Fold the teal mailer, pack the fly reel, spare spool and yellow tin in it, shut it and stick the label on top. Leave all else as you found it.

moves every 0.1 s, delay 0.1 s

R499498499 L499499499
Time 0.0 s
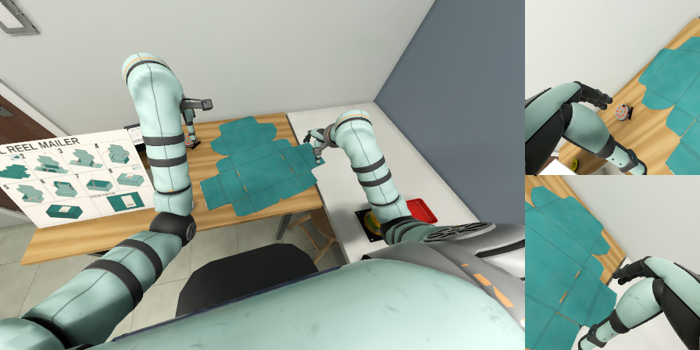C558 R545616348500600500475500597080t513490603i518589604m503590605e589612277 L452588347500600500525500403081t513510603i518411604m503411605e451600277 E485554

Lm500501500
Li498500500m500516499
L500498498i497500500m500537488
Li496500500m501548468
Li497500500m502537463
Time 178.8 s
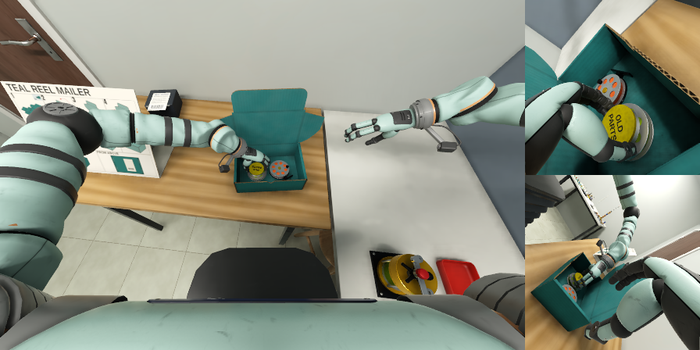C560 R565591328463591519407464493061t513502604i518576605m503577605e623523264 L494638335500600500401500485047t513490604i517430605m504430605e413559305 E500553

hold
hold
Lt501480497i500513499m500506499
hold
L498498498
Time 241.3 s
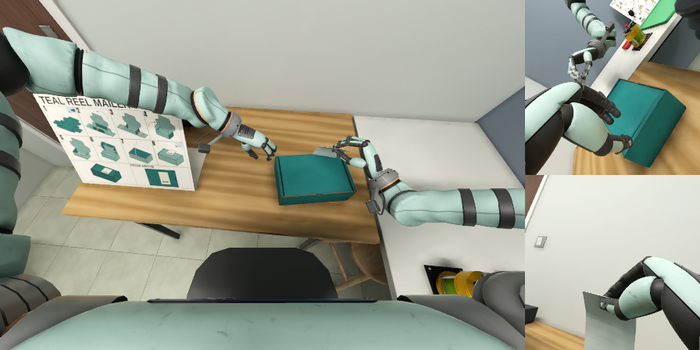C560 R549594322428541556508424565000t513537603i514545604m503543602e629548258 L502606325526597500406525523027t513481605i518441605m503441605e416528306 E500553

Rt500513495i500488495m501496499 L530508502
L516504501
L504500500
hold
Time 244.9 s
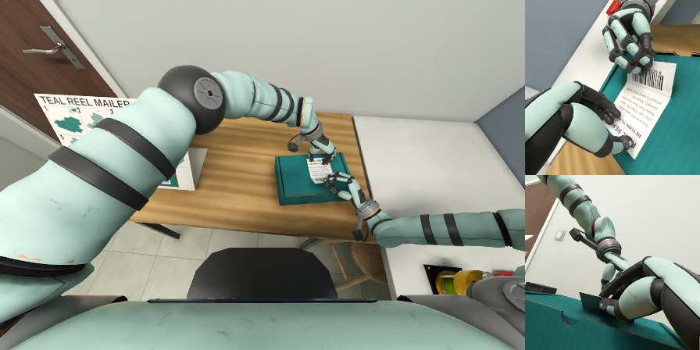C560 R550622312426541554501421561000t513536603i519543604m504544603e626568261 L547624334500600504403499524027t513481604i518441605m503441605e475542304 E500553

R500497501t500499500i500501500m500501500
R499496501t500499500m500502500 Lt500496500i500501500m500501500
R499496502t500498500i501502500m500502500 Lt501492498i500503499m500502499
R500496502t501498500i501503500m500503500 Lt501492499
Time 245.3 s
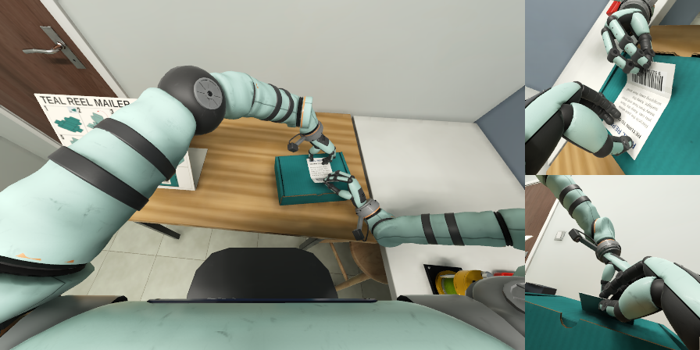C560 R550621313426541554501421561000t512534604i519544604m504545603e626567261 L547623334501600504403500524027t512482604i518442605m503441605e475543304 E500553

R500496502t501494500i501507500m500506501
R500496502t501486500i500513501m500512501
R500496502t501480500i499515501m500513502
R500496502t501480499i499512501m500511501 Lt500492499i500502500m500501500
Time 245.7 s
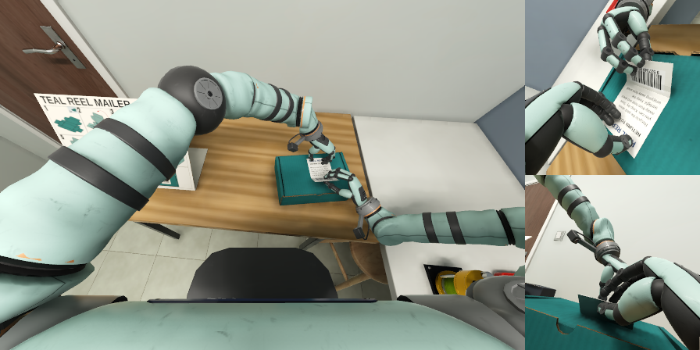C560 R550620313426541554501421561010t513528604i520551604m504552604e626566261 L547624334500600504403499524024t513480604i518444604m503443604e475543304 E500553

R499496502t501484499i498507500 Lt499500501i500497501m500498501
R499496501t501490499m500503500 Lt499501501m500498501
R500496501m500502500 Li500496501
Rt502498500 Li500496501
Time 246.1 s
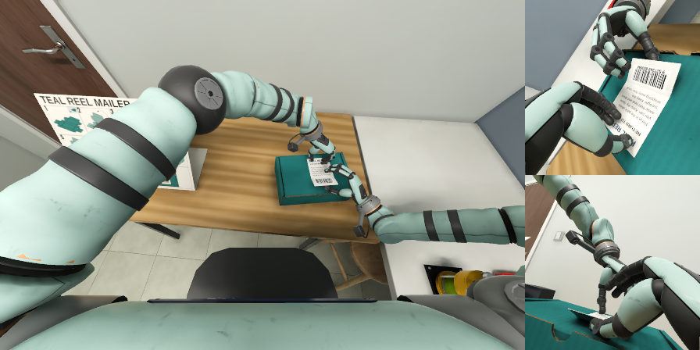C560 R550619314426541554501421561041t511509603i518563605m504562605e627565261 L547624334500600504403499524024t513480604i518444605m503442605e475542304 E500553

R500497500t502501500 Li500496501
R500497500t502503501 Li500495501
Rt502504501
Rt502505501
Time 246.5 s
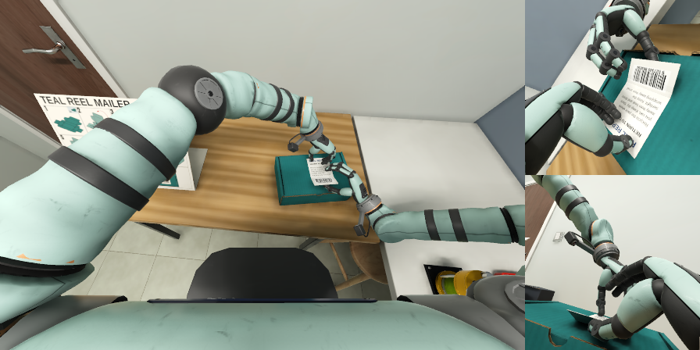C560 R550618315426541554501421561042t512508603i518563605m504563605e627565261 L547624334500600504403499524026t513481605i518443605m503441605e475542304 E500553

Rt502505501 Li500495501
Rt501505501 Lt499499500i500495501
Rt499503500
R500499501 Li500494501
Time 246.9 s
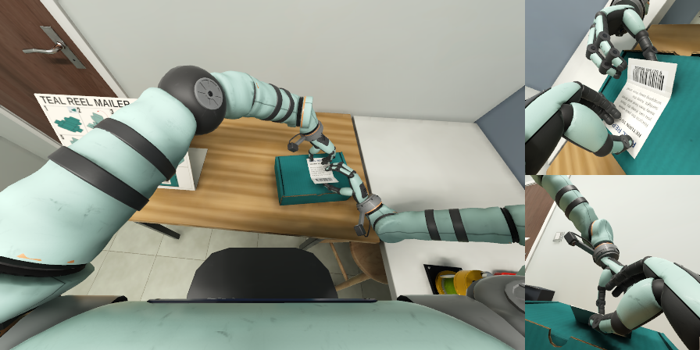C560 R550618315426541554501421561037t514513605i518563605m504563605e627565262 L547624334500600504403499524026t513481605i517442605m503441605e475543304 E500553

R500499502 Lt498499500
Li501494501
hold
hold
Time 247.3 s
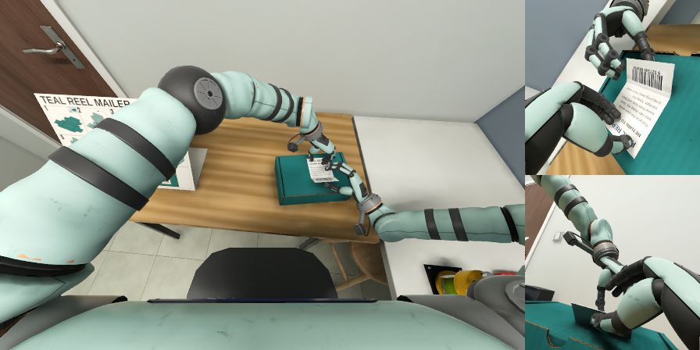C560 R550618315426541554501421561035t513515604i518563605m504563605e627565262 L547624334500600504403500524026t513480604i517442605m503441605e475543304 E500553

R500499497 Li501494501
R500499495 Li501493501
R500498493
R501498490
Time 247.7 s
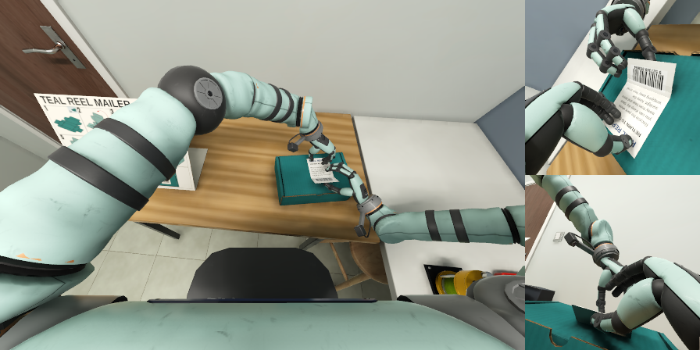C560 R550618314426541554501421561035t513515604i518563605m504563605e627565261 L547624334501600504403500524026t513480604i518442605m503441605e475543304 E500553

R501498487
R501498487
R501498492
hold
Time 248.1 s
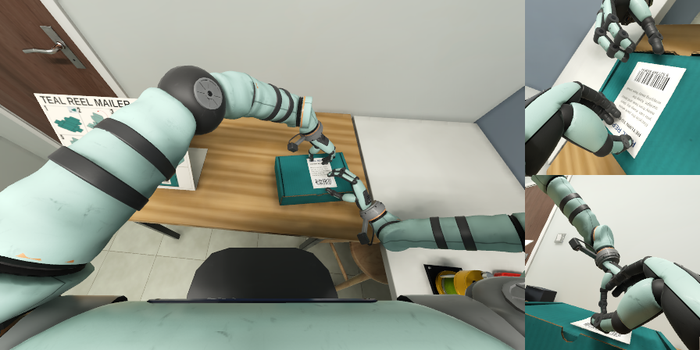C560 R551618309426541554501421561035t513515604i518563605m504563605e628564258 L547624334501600504403500524026t513480604i518441605m503441605e475543304 E500553

Li500494500
hold
R500499498500499499500
R501500487500493491500 Li500496501
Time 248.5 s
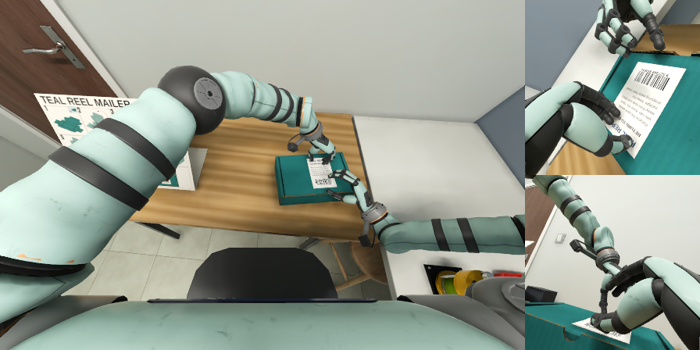C560 R551617308426541554501421561035t513515604i518563605m504563605e628564258 L547624334500600504403500524028t513480604i518439605m503441605e475543304 E500553

R502502475500486483500 L500507499i500498501
R501509471500482480500
R501517474500482480500 L499506499t498498500i499499501
R501523484500482480500e499488506
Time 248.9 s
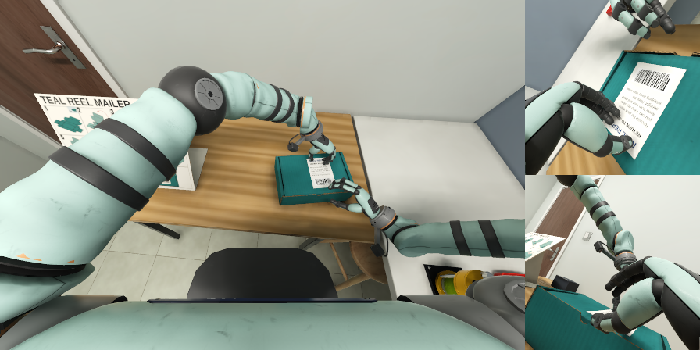C560 R551620299428556541474424559035t513515604i518563605m504563605e630556255 L548624334501600504403500524029t513481605i518439605m503441605e475543304 E500553

R501526494500483481500 L499505499
R501522505500487485500 L499504496t498497500i500499500
R501516510499492490500 L499503493i500500501
R501508507499496494500 L500503488t499496500i501500500
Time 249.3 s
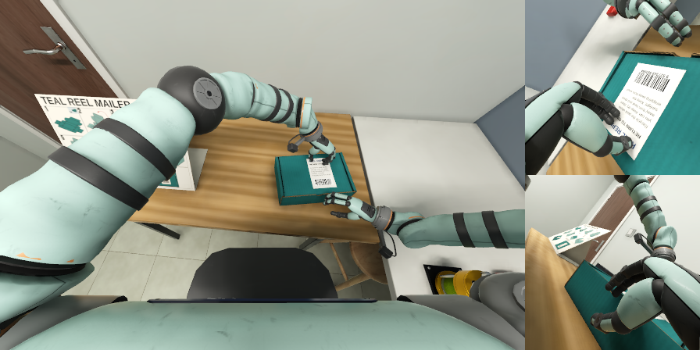C560 R552631295438574525442435549035t513515604i518563605m504563605e629554259 L547624333501600504403500524029t511481605i517439606m503441605e474542304 E500553

L501503483t501496500
L500503479t503497500i501499500
R499498500500500500500 L500504479t505498500
Rm499500500 L500505484t506498500i501500500
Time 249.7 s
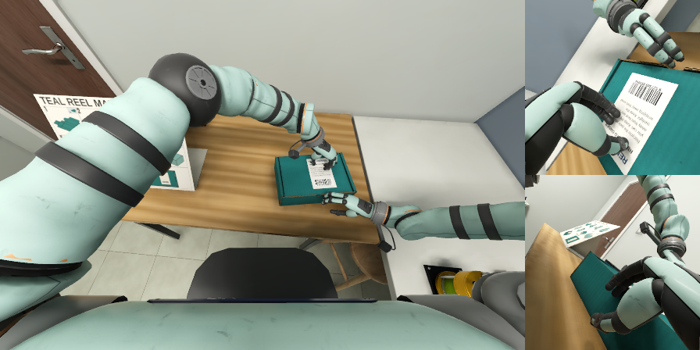C560 R552634296441578522437438547035t513515604i518563605m504563605e628554260 L548624327501600504403500524026t508479604i517440606m503441605e473538304 E500553

R499499500 L499507489t507499500
Rm498502500 L499507493t508499500
L499506493
Rm499502501 L499505489t509500501
